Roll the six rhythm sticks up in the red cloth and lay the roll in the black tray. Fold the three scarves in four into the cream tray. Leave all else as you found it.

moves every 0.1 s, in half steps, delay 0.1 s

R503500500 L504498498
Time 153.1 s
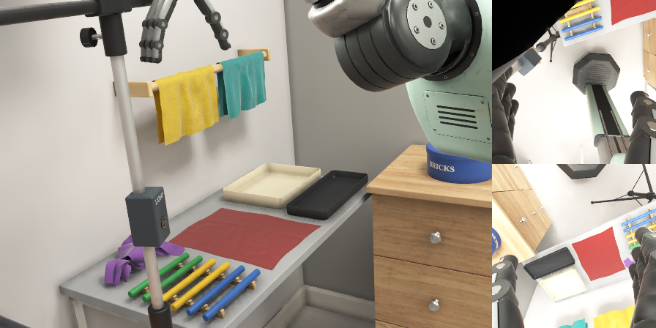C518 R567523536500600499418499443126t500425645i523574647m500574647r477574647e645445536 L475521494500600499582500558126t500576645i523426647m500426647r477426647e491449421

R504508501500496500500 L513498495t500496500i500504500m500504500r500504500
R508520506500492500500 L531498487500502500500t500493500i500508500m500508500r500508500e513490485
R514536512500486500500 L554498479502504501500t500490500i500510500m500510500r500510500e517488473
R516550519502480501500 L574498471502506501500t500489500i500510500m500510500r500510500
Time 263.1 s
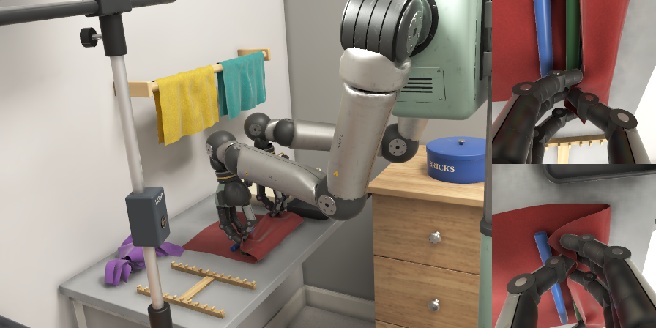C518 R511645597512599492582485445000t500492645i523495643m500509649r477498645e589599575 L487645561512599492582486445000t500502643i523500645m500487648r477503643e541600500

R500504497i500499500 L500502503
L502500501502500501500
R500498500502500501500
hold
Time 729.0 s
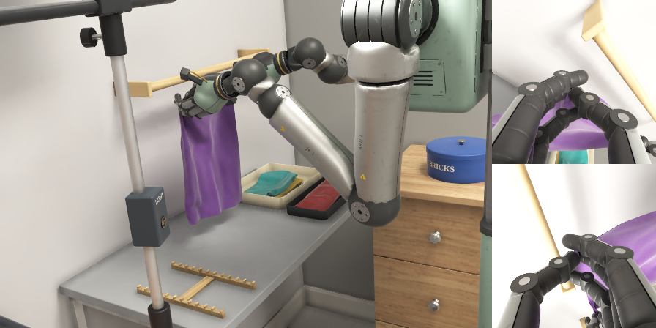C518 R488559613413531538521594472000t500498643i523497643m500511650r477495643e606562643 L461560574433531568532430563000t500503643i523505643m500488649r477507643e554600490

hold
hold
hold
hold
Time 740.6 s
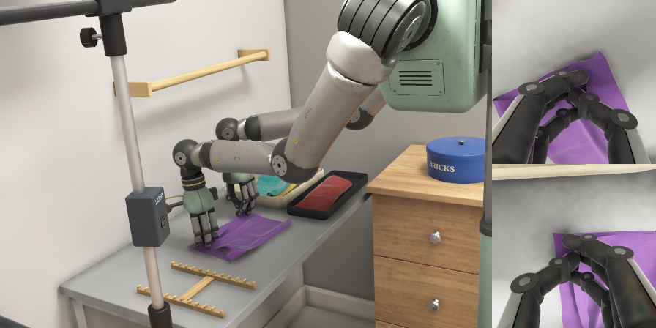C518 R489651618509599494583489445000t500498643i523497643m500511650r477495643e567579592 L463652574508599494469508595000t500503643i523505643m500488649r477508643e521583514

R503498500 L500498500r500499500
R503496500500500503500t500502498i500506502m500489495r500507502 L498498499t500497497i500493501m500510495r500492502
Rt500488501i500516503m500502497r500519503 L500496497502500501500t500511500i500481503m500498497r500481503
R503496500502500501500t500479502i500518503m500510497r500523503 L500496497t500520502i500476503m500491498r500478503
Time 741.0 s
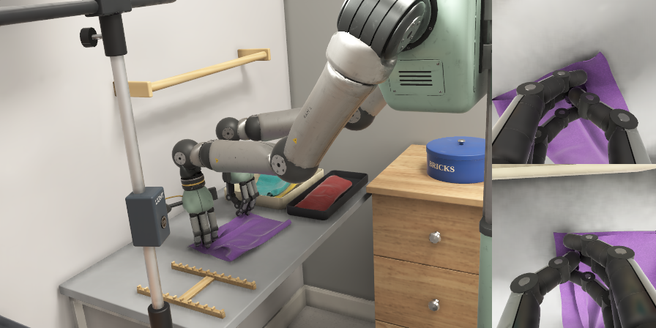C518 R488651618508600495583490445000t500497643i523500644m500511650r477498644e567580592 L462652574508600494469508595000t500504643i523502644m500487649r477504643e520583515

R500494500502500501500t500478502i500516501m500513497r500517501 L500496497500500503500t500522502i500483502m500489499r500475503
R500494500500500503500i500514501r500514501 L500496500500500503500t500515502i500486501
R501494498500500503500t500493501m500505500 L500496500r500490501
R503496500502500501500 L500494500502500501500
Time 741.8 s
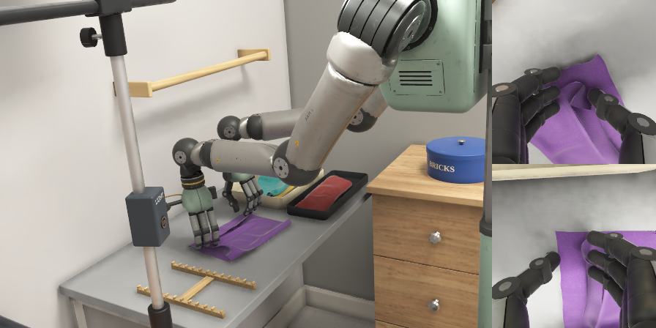C518 R488650619506600496583493445030t500475645i523523647m500523647r477523647e569581591 L462651574506600496468505595030t500525645i523477647m500477647r477477647e521584513

R503498500
hold
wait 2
R505496496502500504500 L506496499502496504500
R507492493504500508500 L508494499504492508500
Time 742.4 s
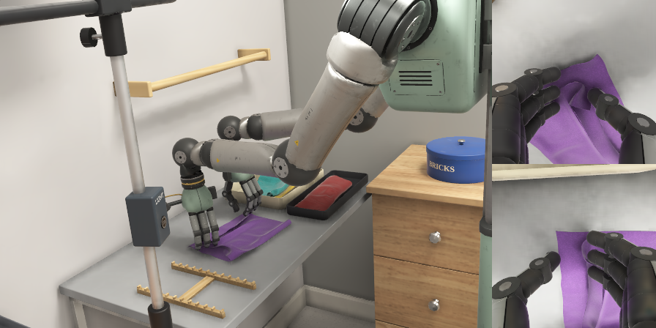C518 R488650619505600497583494445030t500475645i523523647m500523647r477523647e569581591 L462651574506600497468505595030t500525645i523477647m500477647r477477647e521584513

R511488491508500510500 L514490498506488512500
R515486489508500513500 L518486498508484513500
R516486487510502514500 L520486499510482514500
R515488489510502514500 L520490499510482514500
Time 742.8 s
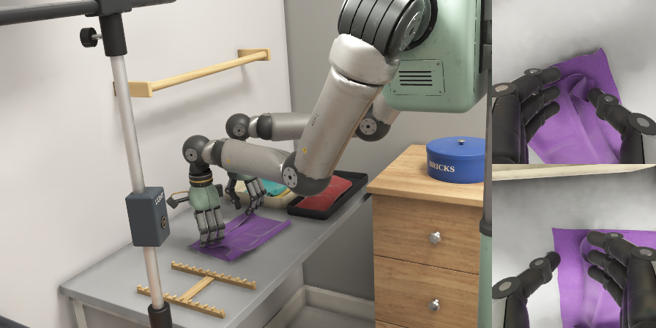C518 R491647616496600503583505445030t500475645i523523647m500523647r477523647e578589587 L465648574496600503457495590030t500525645i523477647m500477647r477477647e527590507

R518492485508500513500 L520494499509482511500
R520498482506500512500 L522498501509482509500
R520502482506500509500 L524500500509482509500
R520504482506500509500 L524502500509482509500
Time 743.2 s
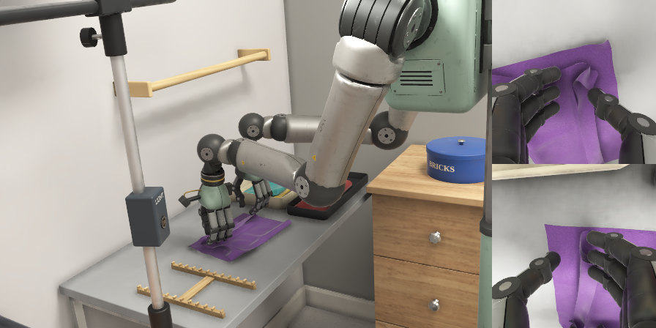C518 R494647613488599508582515445030t500475645i523523647m500523647r477523647e586593586 L469648574488599508447487584030t500525645i523477647m500477647r477477647e531593504

R520504482506500509500 L524502500509482509500
R518506485506500509500 L519504501508482506500e519510487
R505510493504500508500 L505508506507486505500
R492512504502500504500 L493512510505490503500
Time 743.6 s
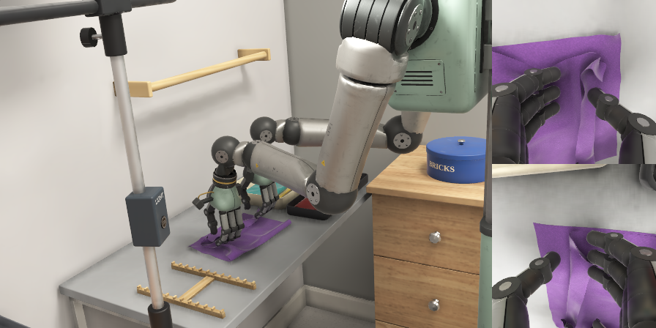C518 R497649610480597513581523446030t500475645i523523647m500523647r477523647e595597586 L472649575481597512437478574030t500525645i523477647m500477647r477477647e537596500

R483508510502500501500 L485508514
R482504512 L481504513502498501500
R484502513 L479500509
R485498511 L480498508
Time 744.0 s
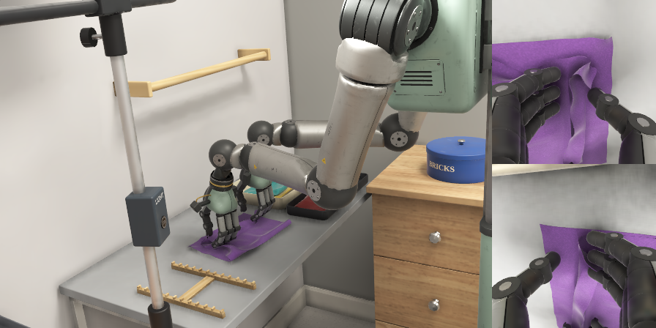C518 R493650613480597514581524446030t500475645i523523647m500523647r477523647e593595588 L469651578480597513435476572030t500525645i523477647m500477647r477477647e537595503

R485496511 L477496508
R483496510 L477496508
R482498512 L477498508
R485498511 L479498509
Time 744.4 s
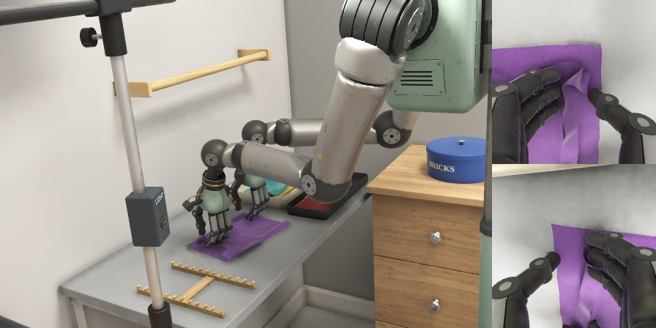C518 R490650615480597513581524446030t500475645i523523647m500523647r477523647e589593590 L464651580480597513435476572030t500525645i523477647m500477647r477477647e534592507

R484498513 L479498509e482488515
R485498511 L477496508
R485496511 L477498505
R485498511 L476496510
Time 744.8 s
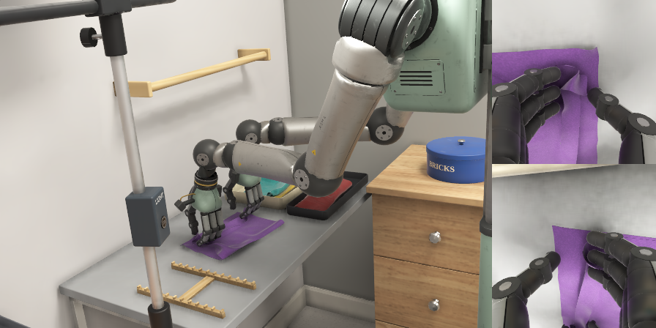C518 R486650618480597513581524446030t500475645i523523647m500523647r477523647e585591592 L458651582480597513435476572030t500525645i523477647m500477647r477477647e531590510

R484498513 L479498509
R484496513 L479496509
R484496513 L479494509
R485494511 L479492509
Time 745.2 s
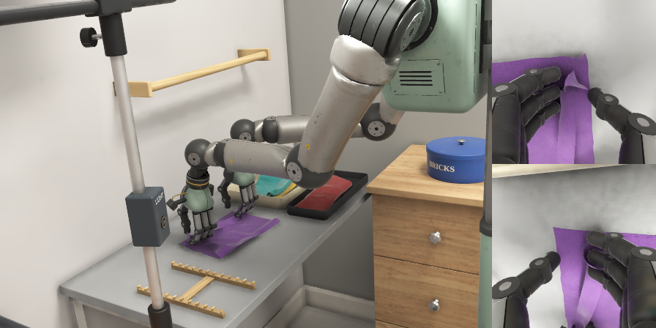C518 R482650621480597513581524446030t500475645i523523647m500523647r477523647e581588593 L453651585480597513435476572031t500525645i523477647m500477647r477477647e528587514

R485492511 L478492507
R485490511 L480492508
R489486509 L484488506
R490480508 L488482504500502500500
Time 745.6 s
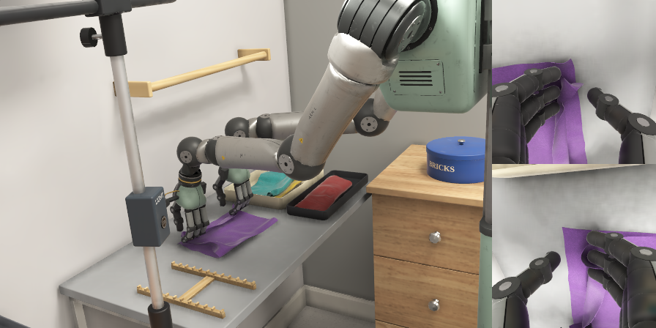C518 R478649624480597514581524446030t500475645i523523647m500523647r477523647e577586595 L448649587480597513435476572030t500525645i523477647m500477647r477477647e524583518

R495478504 L492478501
R497472500 L496474502499502502500
R499472502 L499474502499504502500
R499474502 L499476502
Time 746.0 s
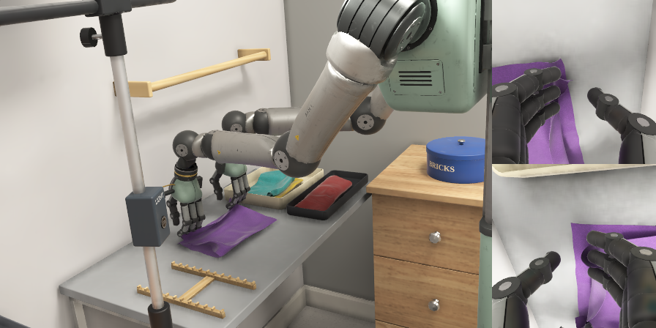C518 R477643625480597514581524446030t500475645i523523647m500523647r477523647e575584596 L446644588479597513437476574030t500525645i523477647m500477647r477477647e522581518

R499478502 L500480500500502500500
R500484500 L500484500
R501490498
hold
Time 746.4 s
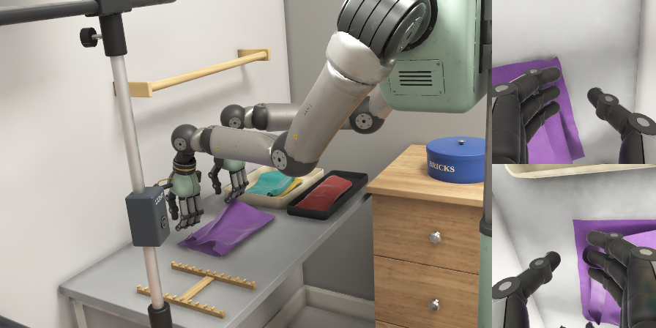C518 R476640626480597514581524446030t500475645i523523647m500523647r477523647e574584595 L446641588480597513437477574030t500525645i523477647m500477647r477477647e521581518

hold
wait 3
Le492500494
hold
L502498497e491502491
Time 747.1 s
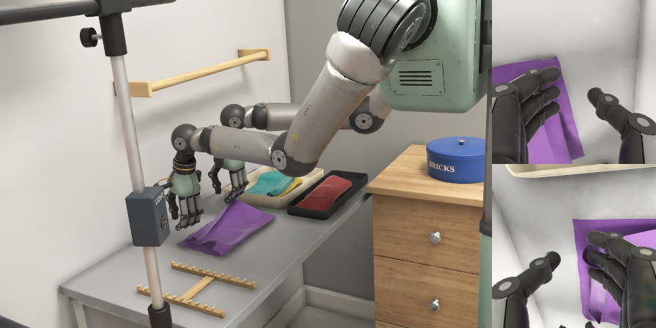C518 R476640626480597514581524446030t500475645i523523647m500523647r477523647e574584595 L446641588479597513437477574030t500525645i523477647m500477647r477477647e521581518

R503500500 L507500500e497500498
R502504501 L512502504e503496507
R502506501 L517502510
R502506501499502502500 L522506511500498500500
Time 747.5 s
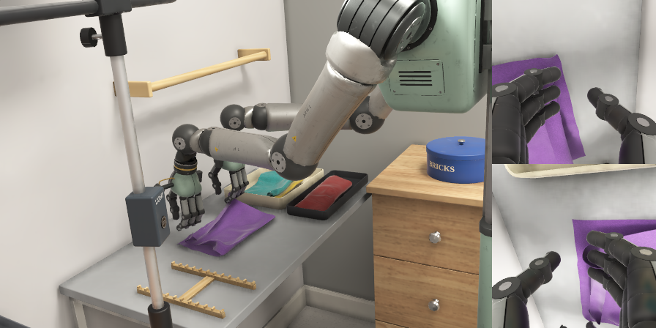C518 R476641626480597514581524446030t500475645i523523647m500523647r477523647e574583596 L447642589480597513437477574030t500525645i523477647m500477647r477477647e521582517

R503508500 L523506509
R503508500500502500500 L520506509500498500500
R503508500500502500500 L520506509
R502508501 L522506511501498498500
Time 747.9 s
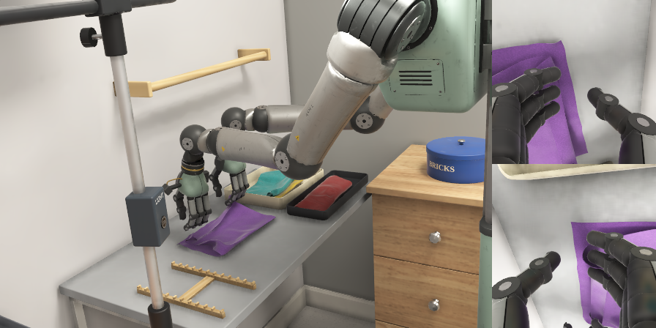C518 R476643626480597513580524445030t500475645i523523647m500523647r477523647e574584596 L451643591479597513436477573030t500525645i523477647m500477647r477477647e523582518

R502508501500502500500 L520508509503496500500
R502508501 L519510508
R502508501e498500496 L517514507500498500500
R502508501e498500496 L517516507
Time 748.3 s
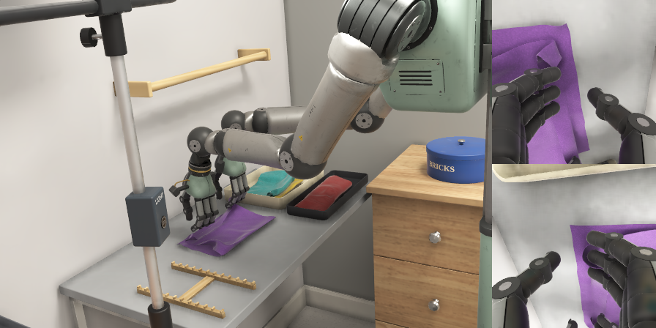C518 R476645627480597514579524444030t500475645i523523647m500523647r477523647e574584596 L456646594479597514435476572030t500525645i523477647m500477647r477477647e526583519

R501508498 L514516505500496500500
R502508501 L512518504e499498502
R503506500 L509514501501498498500e495500497
R503502500 L506510499
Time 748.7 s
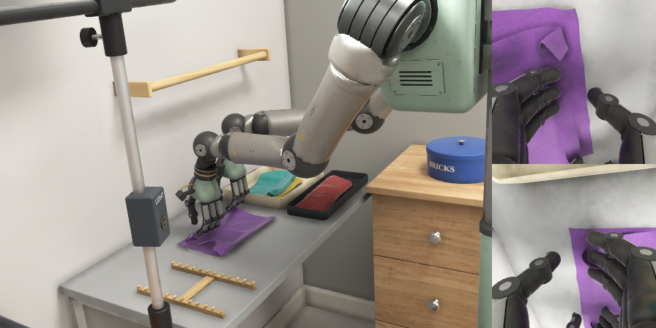C518 R476648627480597513579524444030t500475645i523523647m500523647r477523647e574584596 L459650596480597513433477570030t500525645i523477647m500477647r477477647e526583519

R501500498 L503504500502498501500
hold
L501498498500500500500
hold
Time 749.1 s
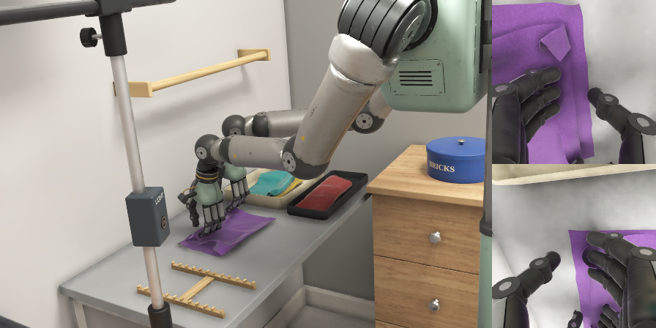C518 R476648627480597513579524444030t500475645i523523647m500523647r477523647e574584596 L459651596479597513432476570030t500525645i523477647m500477647r477477647e526583519

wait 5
L502500497
L502502497
hold
R501498498 L501502498
hold
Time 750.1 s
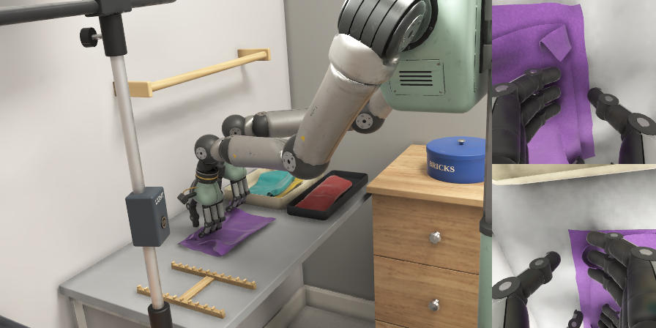C518 R476648627480597513579524444030t500475645i523523647m500523647r477523647e574584596 L459651596480597513432476570030t500525645i523477647m500477647r477478646e526583519

Lr500498501
L501500498
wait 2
R502496501 Lr500498501
R502492504
R504490508 Lr500497501
R505488511
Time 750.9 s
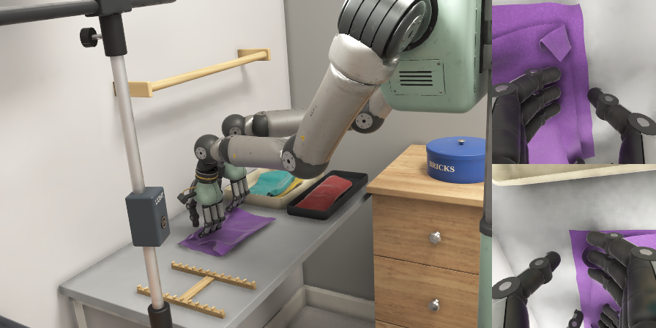C518 R476647628480597513579524444030t500475645i523523647m500523647r477523647e574583596 L459651596480597513432476570030t500525645i523477647m500477647r477478646e526583519

R505488513
R505486513
R506486512
R505488511
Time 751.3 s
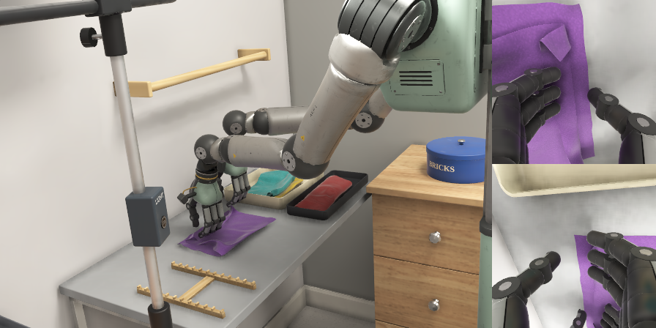C518 R477645631480597513579524444030t500475645i523523647m500523647r477523647e574583597 L459651596480597513432476570030t500525645i523477647m500477647r477477646e526583519

R505488511
R506486512 Lr500497501
R506486512
R508488510
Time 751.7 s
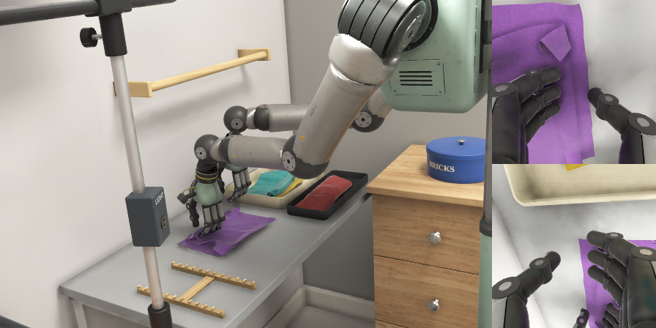C518 R478643634480597513579524444030t500475645i523523647m500523647r477523647e575583598 L459651596480597513432476570030t500525645i523477647m500477647r477477646e526583519

R508488510
R509488511
R509486511
R508488510 Lr500496501
